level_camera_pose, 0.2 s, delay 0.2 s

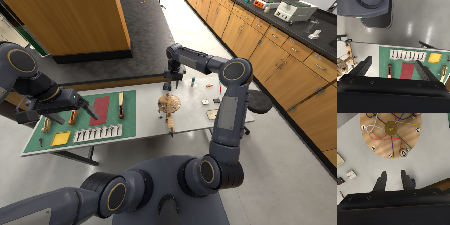R 29 523 556, -1 100 0, -97 -1 23, 36. L -330 354 210, 0 100 0, -99 0 -16, 110. Camera 731, 0 83 55, 100 0 0
R507631389499600500403499523036 L418589302500600500401500484110

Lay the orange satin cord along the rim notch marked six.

R500628381500600500403500522036 L417589302
